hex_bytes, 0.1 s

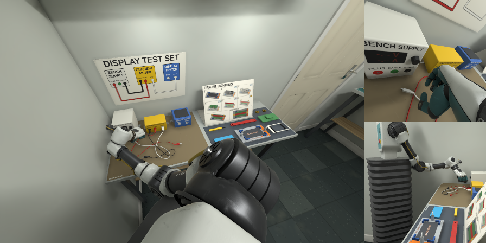R -300 659 476, -17 98 7, 39 1 92, 7, tips 18 30 106, 18 63 108, 6 43 74, -10 40 67, -21 39 60. Base. Head -55 46. Camera 706, 0 72 69, 100 0 0

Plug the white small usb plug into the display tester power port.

83C7FE85382080A7D3EB4800800800800800800800800800800800800800800800800800800800800
